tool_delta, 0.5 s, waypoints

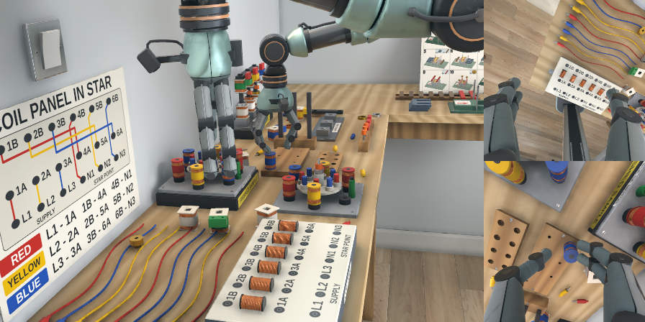R 64 406 1295, -1 100 0, -96 -1 -27, 38, tips 0 -28 145, 12 27 147, -12 27 147. L -46 207 664, 0 100 0, -13 0 99, 126, tips 0 75 145, 12 -74 147, -12 -74 147. Base. Camera 1288, -2 32 95, 100 5 0

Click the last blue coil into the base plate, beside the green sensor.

R484510514500500484499t500500500i500501500m500500500 L500500500 B500500500
